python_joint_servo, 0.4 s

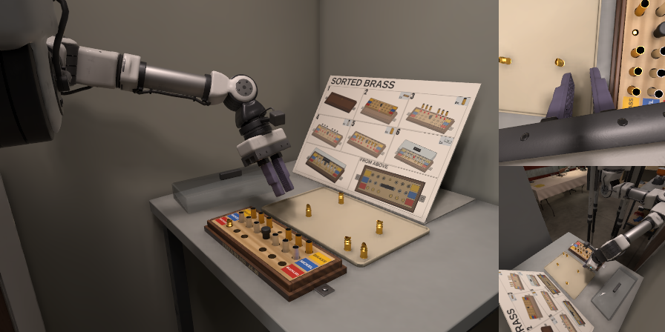R joints -57 94 105 101 61 60 67, 725 -40 74, -8 -48 -87, -99 16 0, 22. Torso joints 666. Base. Camera 73 -390 374, 79 52 -32, 53 -84 -6
arm.servo_j([-0.987, 1.644, 1.829, 1.759, 1.062, 1.054, 1.162])
arm.gripper.move(0.022)
torso.move(0.666)
base.move(0.000, 0.000, 0.000)

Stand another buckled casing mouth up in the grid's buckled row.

arm.servo_j([-0.577, 1.741, 1.901, 1.450, 1.193, 1.198, 1.149])
